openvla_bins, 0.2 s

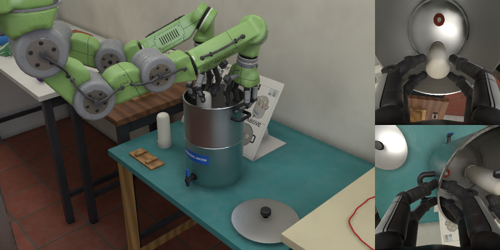R 156 -56 1351, -10 81 58, -71 -46 53, 0, tips 19 -5 145, 18 6 146, -18 6 146, -18 -5 145. L 56 -102 1438, 3 88 48, -68 37 -64, 39, tips 19 27 147, 18 -27 146, -18 -27 147, -18 27 146. Base. Camera 886, -3 -88 -47

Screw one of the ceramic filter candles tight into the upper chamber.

128 128 128 128 128 128 0 128 128 128 128 128 128 128 128 128 128 128 128 128 129 128 128 129 129 62 128 124 128 128 132 128 128 132 128 128 124 128 128 128 128
